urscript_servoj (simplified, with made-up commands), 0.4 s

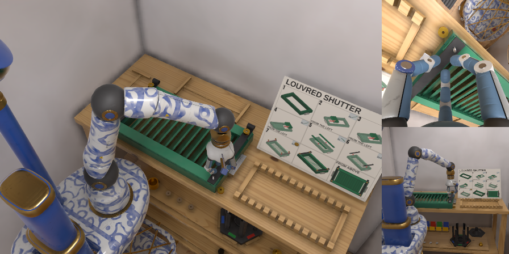R joints 56 9 6 111 -1 60 -147, 308 -297 106, 0 0 -100, -14 99 0, 21, tips 0 -18 146, 16 9 146, -16 9 146. Torso joints 459. Base. Camera -328 -629 1220, 51 36 -78, 54 -84 -3
servoj([0.9756, 0.1593, 0.1107, 1.9313, -0.0190, 1.0555, -2.5640])
rq_move(218)
set_thumb([0.000, -0.018, 0.146])
set_index([0.016, 0.009, 0.146])
set_middle([-0.016, 0.009, 0.146])
set_torso([0.459])
set_base([0.000, 0.000, 0.0000])

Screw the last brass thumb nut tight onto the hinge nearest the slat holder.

servoj([0.9750, 0.2186, 0.0418, 1.8504, -0.0131, 1.1718, -2.2443])
rq_move(142)
set_thumb([0.000, -0.040, 0.146])
set_index([0.035, 0.020, 0.146])
set_middle([-0.035, 0.020, 0.146])
set_base([0.000, 0.000, -0.0003])
